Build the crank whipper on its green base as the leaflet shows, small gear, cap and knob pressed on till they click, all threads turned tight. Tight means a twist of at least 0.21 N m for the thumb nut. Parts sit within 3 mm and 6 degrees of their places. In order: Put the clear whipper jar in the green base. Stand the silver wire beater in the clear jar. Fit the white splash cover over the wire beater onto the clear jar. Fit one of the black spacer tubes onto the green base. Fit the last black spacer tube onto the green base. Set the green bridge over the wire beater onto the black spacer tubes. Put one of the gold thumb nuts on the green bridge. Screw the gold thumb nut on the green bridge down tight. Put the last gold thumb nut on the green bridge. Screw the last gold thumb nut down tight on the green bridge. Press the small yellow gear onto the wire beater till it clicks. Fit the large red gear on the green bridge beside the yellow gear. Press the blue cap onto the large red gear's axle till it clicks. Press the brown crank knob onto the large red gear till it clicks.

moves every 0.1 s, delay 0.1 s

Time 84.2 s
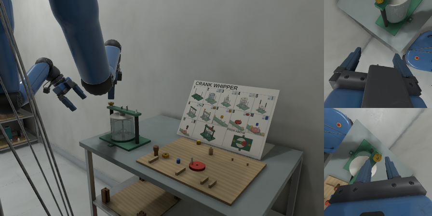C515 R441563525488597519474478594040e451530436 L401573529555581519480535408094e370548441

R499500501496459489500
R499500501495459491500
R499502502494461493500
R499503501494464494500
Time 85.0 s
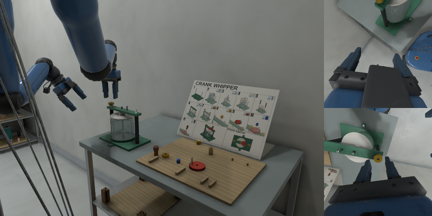C515 R440565526499600500405499530040e447520447 L401573529555581519480535408094e370548441

hold
R500506499
R499513499
R499517500
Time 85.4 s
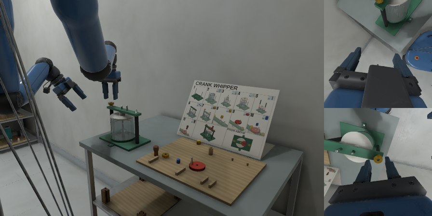C515 R440567526500600500404500529040e447520447 L401573529555581519480535408094e370548441

R500516500
R500510499
R500505500
hold
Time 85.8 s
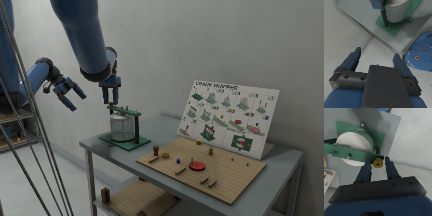C515 R440573526500600500404500529040e447521446 L401573529555581519480535408094e370548441

hold
R500499500500500500460
hold
hold
hold
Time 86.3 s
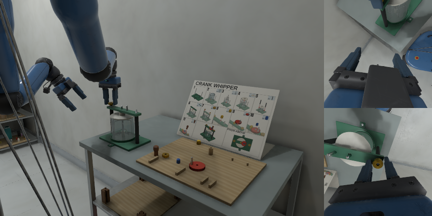C515 R440573526500600500404500529029e447520446 L401573529555581519480535408094e370548441

hold
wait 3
R500500500500523500500
R500500500500547500500
R500500500500555500500
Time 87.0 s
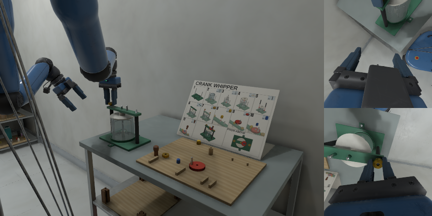C515 R440573526500600500409500542027e447520446 L401573529555581519480535408094e370548441

R500500500500555500500
R500500499500555500500
R500500499500555500500
R500500499499556500500
